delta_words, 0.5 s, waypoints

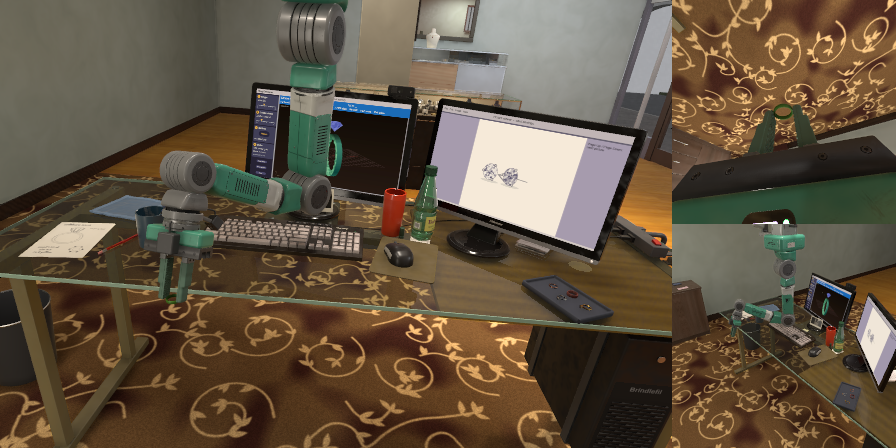R -269 442 662, -8 94 -34, 96 -1 -26, 26. Base. Camera 528, 3 40 92, 100 -7 0

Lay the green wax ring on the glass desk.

R left 180 down 4 away 101 cw 25 tipleft 1 close 1 B500500500
